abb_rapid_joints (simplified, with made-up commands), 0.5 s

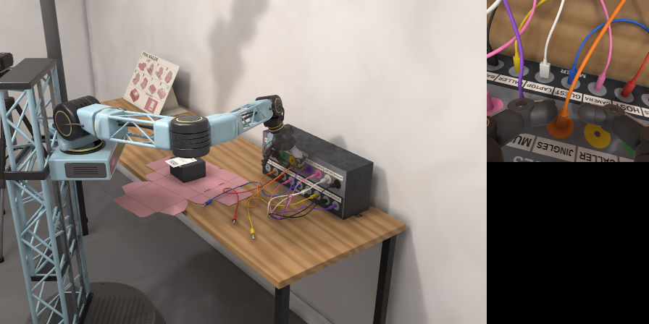R joints 40 84 85 102 -101 69 -67, 821 128 136, 35 11 -93, -65 74 -16, 21, tips 0 -23 158, 30 125 157, 0 21 160, -30 124 157. Torso joints 549. Base. Camera 612 -1929 1112, 1 91 -42, 100 -1 0
MoveAbsJ [40.0,84.2,85.4,102.1,-101.1,69.3,-67.4], v10, fine, tool0;
g_MoveTo 21.0;
Set_thumb [0.0,-23.3,157.8];
Set_index [30.3,124.6,156.7];
Set_middle [0.0,21.0,160.1];
Set_ring [-30.3,124.2,157.3];
Set_torso [549.2];
Set_base [0.0,0.0,0.0];

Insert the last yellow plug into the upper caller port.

MoveAbsJ [44.0,81.8,87.1,107.8,-101.3,72.5,-57.5], v150, fine, tool0;
g_MoveTo 20.6;
Set_thumb [0.0,-23.1,158.0];
Set_index [30.3,125.1,156.8];
Set_middle [0.0,21.2,159.9];
Set_ring [-30.3,123.9,156.8];
